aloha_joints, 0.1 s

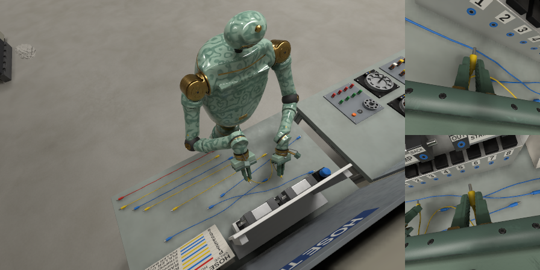R joints 20 20 -28 127 49 -126 80, 457 -182 214, 62 -4 -79, -5 -100 1, 11. L joints 28 18 -53 93 28 -66 82, 498 37 67, 61 -29 -74, 0 -93 37, 12. Torso joints 469. Base. Camera 630 -458 1132, -47 18 -86, 47 88 -6
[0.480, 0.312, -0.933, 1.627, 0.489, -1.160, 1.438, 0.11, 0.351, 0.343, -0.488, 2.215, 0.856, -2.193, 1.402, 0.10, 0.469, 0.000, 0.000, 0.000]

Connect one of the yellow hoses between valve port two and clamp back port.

[0.481, 0.323, -0.932, 1.561, 0.487, -1.007, 1.397, 0.00, 0.357, 0.348, -0.487, 2.231, 0.893, -2.193, 1.371, 0.00, 0.469, 0.000, 0.000, 0.000]
